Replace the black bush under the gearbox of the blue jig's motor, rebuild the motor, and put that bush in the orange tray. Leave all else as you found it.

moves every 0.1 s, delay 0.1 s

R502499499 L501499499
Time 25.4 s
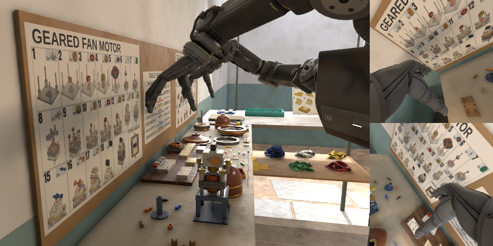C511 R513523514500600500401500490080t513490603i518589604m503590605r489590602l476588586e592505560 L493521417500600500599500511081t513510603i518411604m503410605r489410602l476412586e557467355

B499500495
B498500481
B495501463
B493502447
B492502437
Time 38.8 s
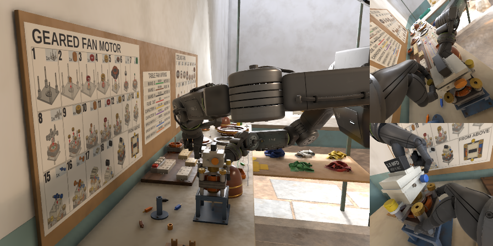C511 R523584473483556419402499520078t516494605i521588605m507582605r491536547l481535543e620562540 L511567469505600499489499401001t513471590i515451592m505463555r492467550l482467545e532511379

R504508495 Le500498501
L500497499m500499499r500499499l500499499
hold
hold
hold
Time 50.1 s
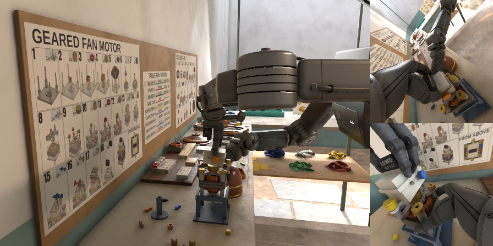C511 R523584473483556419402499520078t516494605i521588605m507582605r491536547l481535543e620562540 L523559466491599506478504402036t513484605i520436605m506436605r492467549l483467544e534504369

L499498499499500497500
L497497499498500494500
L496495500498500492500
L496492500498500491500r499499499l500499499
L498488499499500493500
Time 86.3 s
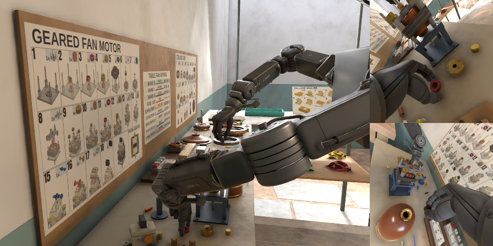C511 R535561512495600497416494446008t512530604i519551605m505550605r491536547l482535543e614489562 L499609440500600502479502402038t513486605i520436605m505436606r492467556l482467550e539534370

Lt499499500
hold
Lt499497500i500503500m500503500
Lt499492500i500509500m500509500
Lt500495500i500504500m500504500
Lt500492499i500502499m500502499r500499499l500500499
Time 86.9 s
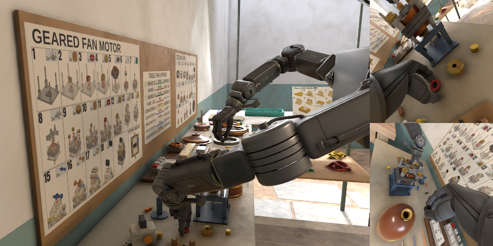C511 R535561512495600497416494446008t512530604i519551605m505550605r491536547l482535543e614489562 L499609440500600502479502402032t513485605i520441606m505441606r492467556l482467550e539534370

Lt500490499i500502500m500502499r500500497l500500498
Li500502500
Lt500493499i500502500r500500498l501500498
Lt500493499i500502500m500502500r500500498l501499498
L502500500r500500498
L502493500i500503499l500500498
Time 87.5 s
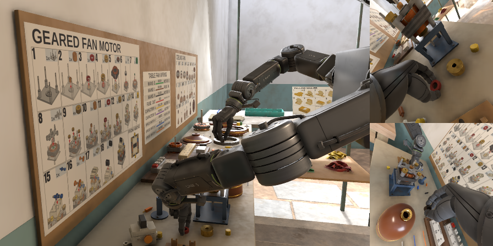C511 R535561512495600497416494446008t512530604i519551605m505550605r491536547l482535543e614489562 L499609440500600502479502402025t513480604i520443605m505443605r492466552l482466547e539534370

L502484500t500493499m500502499r500499498l500500499
L502466501i500504499m500503499e495480490
L504450503e494469486
L508438507t501496499i499503499
L512433511t501495499
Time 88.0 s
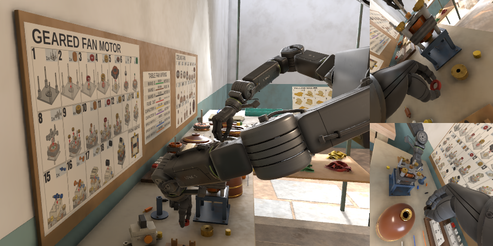C511 R535561512495600497416494446008t512530604i519551605m505550605r491536547l482535543e614489562 L499601441500600502479502402023t513479605i520443605m505444605r492466550l482466545e538529367

L516432516
L520433520t500493499i500503500e494461496
L524435525
L528438529
L531442533
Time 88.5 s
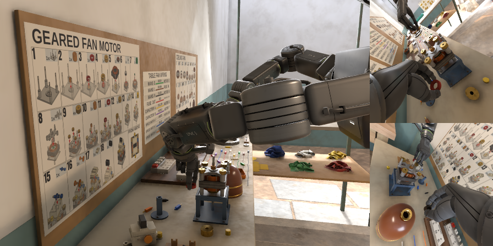C511 R535561512495600497416494446008t512530604i519551605m505550605r491536547l482535543e614489562 L505576447500600502479502402023t513479605i520443605m505444605r492466550l482466545e536514363

L534447536
L535459538
L534472537e495479523
L527491529
L518504519t501496499
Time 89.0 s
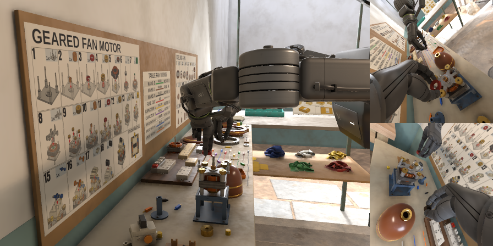C511 R535561512495600497416494446008t512530604i519551605m505550605r491536547l482535543e614489562 L517557461500600502479502402023t513479605i520443606m505444605r492466550l482466545e534503368

L511509509
L505507503r500500501
Lt500495499m500502500l500500501
hold
hold
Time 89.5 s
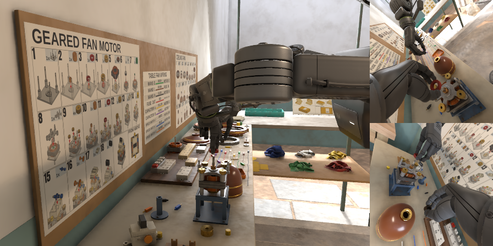C511 R535561512495600497416494446008t512530604i519551605m505550605r491536547l482535543e614489562 L522559466500600502479502402023t513480605i520443605m505444605r492466550l482466545e533502372

hold
hold
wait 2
Rt501507498i499494498m501498500 L501500499
L501502500
L501507500
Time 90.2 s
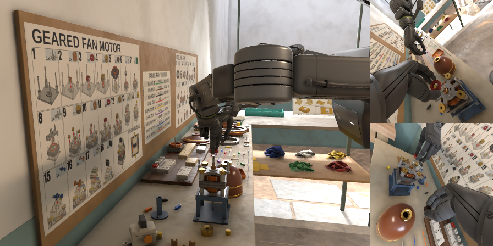C511 R535561512495600497416494446008t512530604i519551605m505550605r491536547l482535543e614489562 L522559466500600502479502402023t513479605i520443605m505444605r492466551l482466546e533502372

L501513500
L501521499
L501526499
L501525498
L501521499
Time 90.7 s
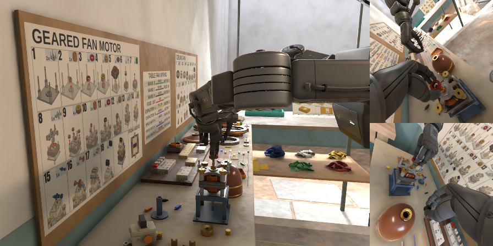C511 R535561512495600497416494446008t512530604i519550605m506551606r491536547l482535543e614489562 L522564466500600502479502402023t513479605i520443605m505444605r492466551l482466546e533505373

L501516499
Ri499495498m499496498 L501513499e500505502
L501509499
hold
hold
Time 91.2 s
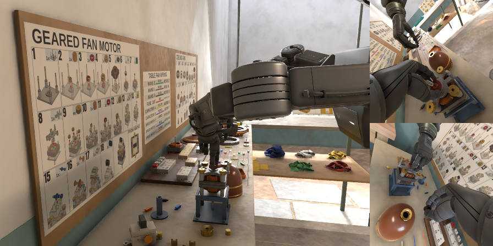C511 R535561512495600497416494446008t512529604i519550605m505550605r491536547l482535543e614489562 L522571466500600502479502402023t513479605i520443605m505444605r492466551l482466546e533509374

hold
hold
Lt500496499i499502499
Lt500499500i500501500m500501500
Lt500501500i500499500m500499500
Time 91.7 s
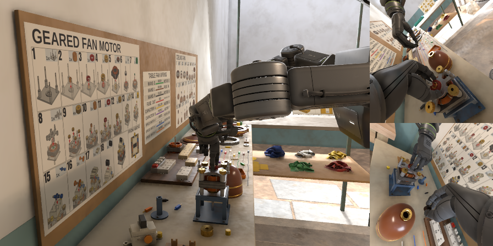C511 R535561512495600497416494446008t512529604i519550605m505550605r491536547l482535543e614488562 L522572466500600502479502402023t513479605i520443605m505444605r492466551l482466546e533509374

Lt500501500i500499500m500498500
Lt500502500i500498500m500498500
Lt500503500i500497500m500497500
Lt500505500i500494500m500494500r500500501l500500501
Lt500509500i500490500m500490500r500500502
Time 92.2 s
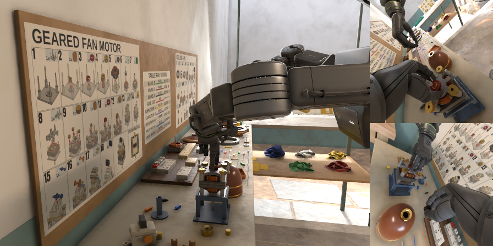C511 R535561512495600497416494446008t512529604i519550605m505550605r491536547l482535543e614488562 L522572466500600502479502402028t513482605i520441605m505442606r492466551l482466546e533509374

Lt500507500i500492500r500501502l500500501
Lr500501502l500500501
Lr500500502l500500501
Lr500500502l500500501
Ll501501502
hold
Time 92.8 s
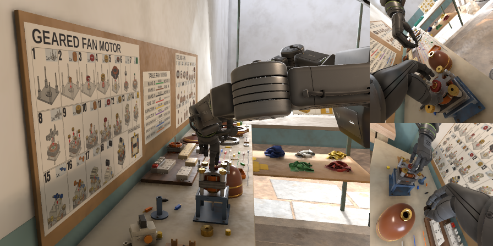C511 R535561512495600497416494446008t512529604i519550605m505550605r491536547l482535543e614488562 L522572466500600502479502402046t513490605i520431605m505432606r492466555l482467549e533509374

L501497498
L501491498
Rt502508498i500496499 L501482499l500500501
L501470499
L500462498
L499463489
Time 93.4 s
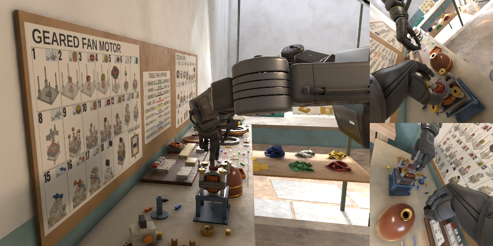C511 R535561512495600497416494446008t513530604i520551605m505550605r491536547l482535543e614488562 L522566466500600502479502402046t513490605i520431605m505432606r492466555l482467550e533507373

L497473479e504487482
L494493463e507495471
L490512451e510508462
L489532446499500500500e512518461
L490545447e512524466
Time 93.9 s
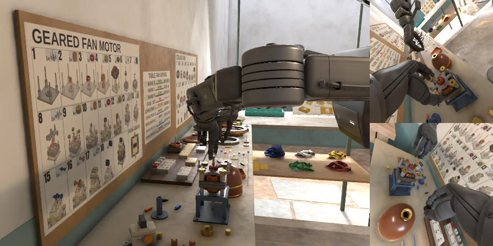C511 R535561512495600497416494446008t513530604i520551605m505550605r491536547l482535543e614489562 L519561456500600502479502402046t513490605i520431605m505432606r492466555l482467550e535503365

L492555453
L493561460
L495565470499500500500
L497566477
L499558485e503529504
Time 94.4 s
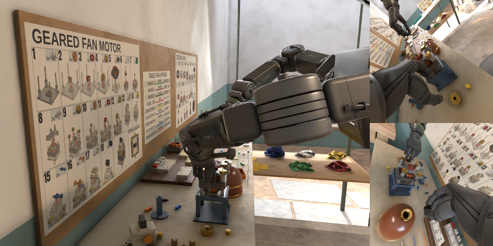C511 R535561512495600497416494446008t513530604i520551605m505550605r491536547l482535543e614489562 L516583439500600501479501402046t513490605i520431605m505432606r492466555l482467550e539514354

L500546491499500501500
L501528496
L501515498
hold
hold
